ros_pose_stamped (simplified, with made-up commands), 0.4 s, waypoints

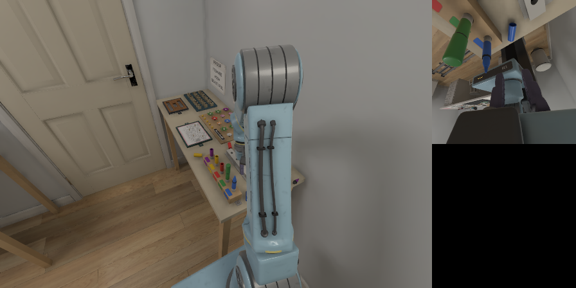R 367 -147 132, -35 13 -93, -36 -93 0, 28. Camera 14 147 664, 67 -34 -66, -45 -89 0
pose: {position: {x: 0.3672, y: -0.1469, z: 0.1318}, orientation: {x: -0.965, y: 0.181, z: 0.186, w: 0.033}}
gripper: {position: 0.0280}

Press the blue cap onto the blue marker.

pose: {position: {x: 0.3612, y: -0.1600, z: 0.0259}, orientation: {x: -0.952, y: 0.293, z: 0.083, w: 0.026}}
